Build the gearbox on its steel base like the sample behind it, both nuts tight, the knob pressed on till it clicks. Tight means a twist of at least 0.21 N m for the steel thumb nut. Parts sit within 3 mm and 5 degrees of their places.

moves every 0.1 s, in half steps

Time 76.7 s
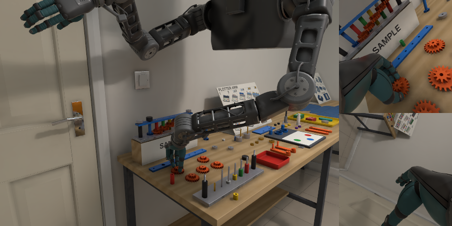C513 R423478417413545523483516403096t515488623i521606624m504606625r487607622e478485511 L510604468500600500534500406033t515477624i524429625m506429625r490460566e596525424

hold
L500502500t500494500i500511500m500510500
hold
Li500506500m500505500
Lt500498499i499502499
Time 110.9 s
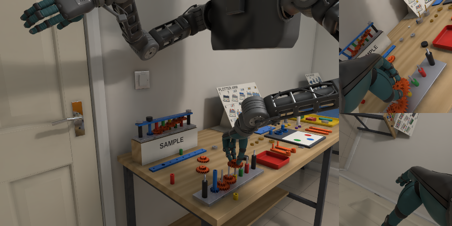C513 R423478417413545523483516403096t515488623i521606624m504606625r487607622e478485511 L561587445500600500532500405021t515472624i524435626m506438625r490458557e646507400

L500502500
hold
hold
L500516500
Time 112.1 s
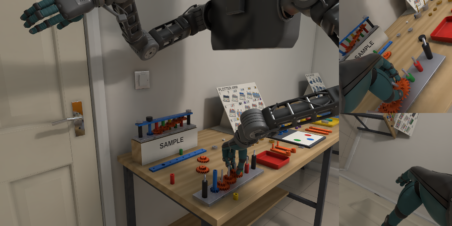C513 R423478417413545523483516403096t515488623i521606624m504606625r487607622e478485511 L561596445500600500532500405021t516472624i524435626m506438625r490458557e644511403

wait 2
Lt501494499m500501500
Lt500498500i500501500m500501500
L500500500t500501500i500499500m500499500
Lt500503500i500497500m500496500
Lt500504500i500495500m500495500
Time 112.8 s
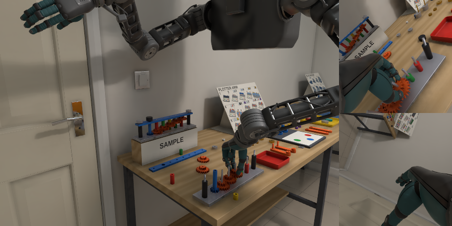C513 R423478417413545523483516403096t515488623i521606624m504606625r487607622e478485511 L561596445500600500532500405025t516475624i524433626m506436625r490458557e644511403

hold
Lt500501500m500496500r500501503
Lr500501505
Li499500500r500502506
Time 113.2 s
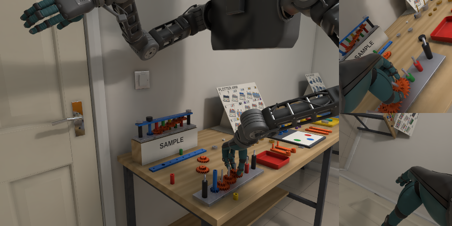C513 R423478417413545523483516403096t515488623i521606624m504606625r487607622e478485511 L561596445500600500532500405031t516476624i524430626m506431625r490459560e644511403

L500498500r500501505
L500494500r500501504
L500482500r500500503
L500468500t499501500i500499499m500498500
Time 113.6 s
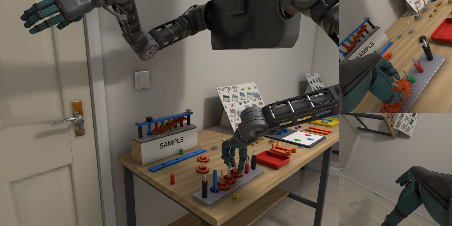C513 R423478417413545523483516403096t515488623i521606624m504606625r487607622e478485511 L561594445500600500532500405031t516476624i523430626m506431625r490460565e644510402

L497450503500498500500
L488440511500494500500i500499500
L462450533500488500500
L435470560500482500500
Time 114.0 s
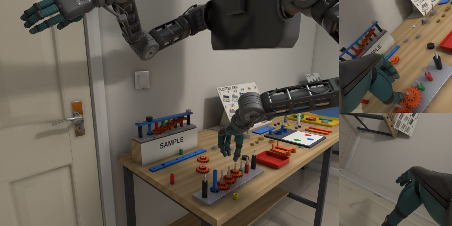C513 R423478417413545523483516403096t515488623i521606624m504606625r487607622e477485511 L556583450500600499537499407033t515477624i524429626m506429625r490460566e645509401

L419490578502478500500
L419504576500476500500
L425526568500476500500
L437548559500478500500
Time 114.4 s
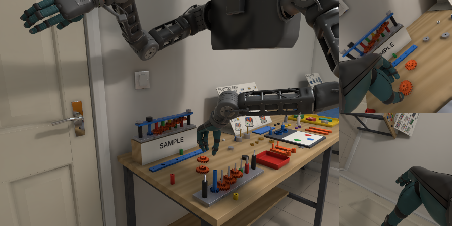C513 R423478417413545523483516403096t515488623i521606624m504606625r487607622e478485511 L539586464501600500553499415033t515477624i524429626m506429625r490460566e633520410

L460562542500484500500
L480564521500490502500
L495554505500494502500
L500538502
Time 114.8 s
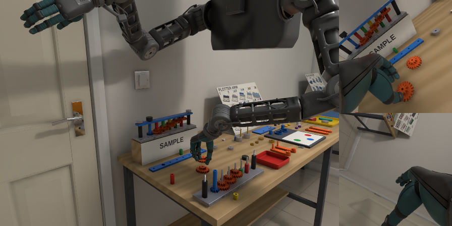C513 R423478417413545523483516403096t515488623i521606624m504606625r487607622e478485511 L535598469500600500558500419033t515477624i524429626m506429625r490460566e628526418

L500520500
L500506500
hold
hold
L500510498
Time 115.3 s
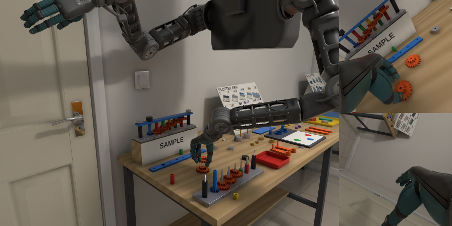C513 R423478417413545523483516403096t515488623i521606624m504606625r487607622e478485511 L535600469500600500558500419033t515477624i524429626m506429625r490460566e628526419

L500520498
L500522498
L500516500
L500510500
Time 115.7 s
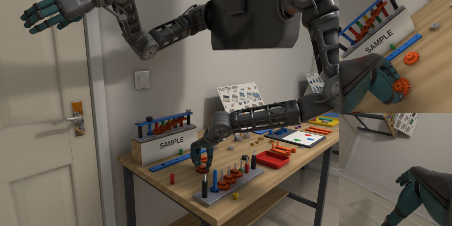C513 R423478417413545523483516403096t515488623i521606624m504606625r487607622e478485511 L535603468500600500558500419033t515477624i524429626m506429625r490460566e627526419

L500504500
hold
Lt500494500i500507500m500505500
Lt500498500i500501500m500501500
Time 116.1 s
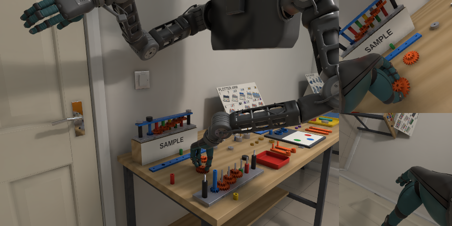C513 R423478417413545523483516403096t515488623i521606624m504606625r487607622e478485511 L535604468500600500558500419028t515475624i524432626m506431625r490460566e627527420

Lt501493499i500503499m500502500r500500499
L500502500t500495500i500506500m500504500r500500501
Lt500496500i500505500r500500501
Lt500502500i500499500m500504500
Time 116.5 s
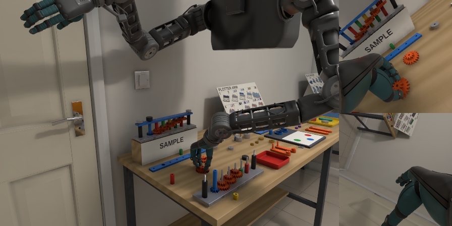C513 R423478417413545523483516403096t515488623i521606624m504606625r487607622e478485511 L535604468500600500558500419023t515472625i524434626m506435625r490460567e627527420

Lm500504500
Lt501496499i500505499m500501500r500500499
Lt501491498i499508499m500502499r500500497
Lt500493499i499506499m500500499
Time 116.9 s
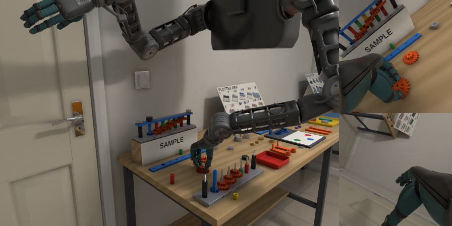C513 R423478417413545523483516403096t515488623i521606624m504606625r487607622e478485511 L535604468500600500558500419022t515472624i524435626m506437625r490460565e627527420

Lr500500497
Lt501494499r500500497
Lt502493499i500506499m500501500
Lt502492499r500500497
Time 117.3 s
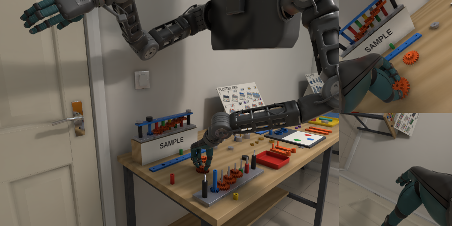C513 R423478417413545523483516403096t515488623i521606624m504606625r487607622e478485511 L535604468500600500558500419022t515472624i524435626m506436625r490460561e627527420

Li499506499r500500497
L500500500t501492498m500502499
L500498500r500499498
L502490500i499507498
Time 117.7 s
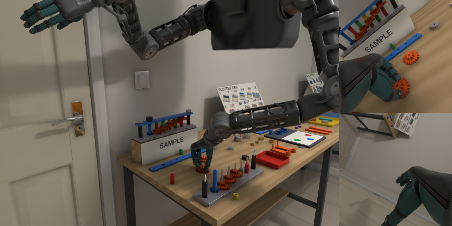C513 R423478417413545523483516403096t515488623i521606624m504606625r487607622e478485511 L535604468500600500558500419021t515471624i524434626m506436624r490459558e627527420

L503480497500502500500t502492498r500499498
L512468491500506500500r500499498
L524458487500510500500t502491498m500501500
L544454476500514500500r500499499
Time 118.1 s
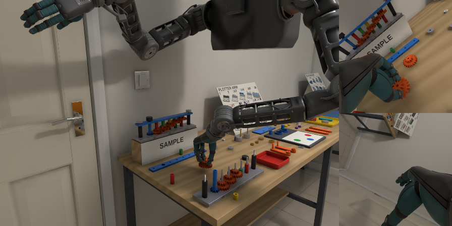C513 R423478417413545523483516403096t515488623i521606624m504606625r487607622e478485511 L539596466500600500554500416021t515471624i524435626m506436625r490458556e629524416

L559454468500514500500i499507498
L569454460500514500500t502490497m500502499
L575454461500514500500i499508498
L577456458500514498500
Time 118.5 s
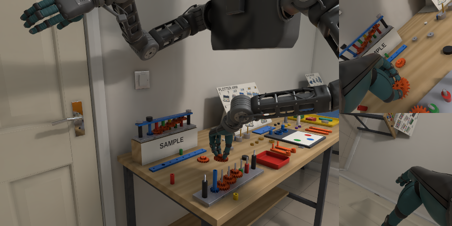C513 R423478417413545523483516403096t515488623i521606624m504606625r487607622e477485511 L554587459499600500545500411020t515471624i524435626m506437624r490457556e641516406

L573462461500514498500
L564472463500514500500
L553484470500514500500
L536500480502512498500
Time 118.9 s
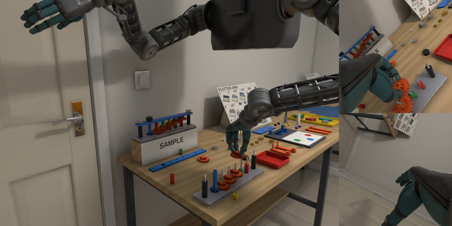C513 R423478417413545523483516403096t515488623i521606624m504606625r487607622e478485511 L566582451500600499536500407020t515471624i525435626m506437624r490457556e650504399

L520514489502508498500
L509512496500504500500
hold
L500500500
